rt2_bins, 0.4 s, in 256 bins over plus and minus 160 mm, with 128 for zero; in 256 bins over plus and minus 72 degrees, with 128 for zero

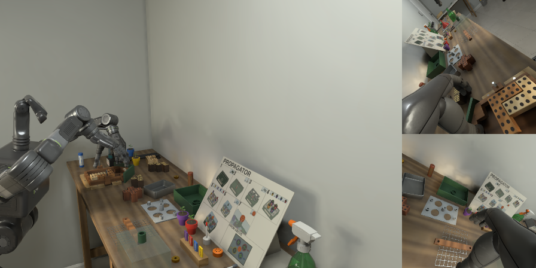R 437 -138 264, 0 0 -100, 99 10 0, 96, tips 15 -12 123, 21 106 124, 4 106 125, -13 107 122, -28 104 102. L 375 346 123, 3 1 -100, -42 91 0, 70, tips 15 -4 124, 24 -89 125, 6 -89 125, -10 -40 66, -21 -39 60. Base. Camera 689 -1455 713, 8 97 -25, 100 -8 -1

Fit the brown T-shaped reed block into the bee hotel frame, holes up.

0 128 128 128 128 128 128 0 128 128 128 128 128 128 128 128 128 128 128 128 128 128 128 151 114 126 128 128 179 0 128 139 127 128 117 128 128 116 128 128 128 128 128 128 128 128 128 128
